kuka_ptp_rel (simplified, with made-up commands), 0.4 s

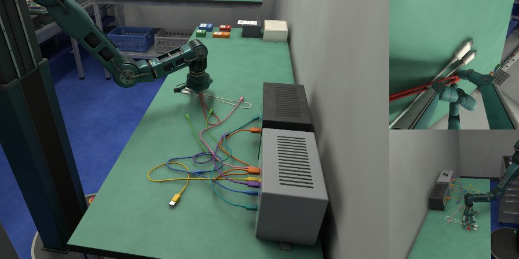R joints -29 26 80 6 -104 -64, 456 333 864, -6 72 -70, -6 69 72, 30, tips 0 30 107, 15 9 153, -19 11 153. Torso joints 690. Base. Camera 660 -893 1488, -15 82 -56, 98 18 -1

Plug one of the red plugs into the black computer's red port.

PTP_REL {A1 0.74, A2 1.78, A3 -3.27, A4 -0.02, A5 1.41, A6 -0.88}
GRIP(32.3)
SET_index({index_x 11.0, index_y 6.4, index_z -0.4})
SET_middle({middle_x 0.8, middle_y -1.0, middle_z -0.6})
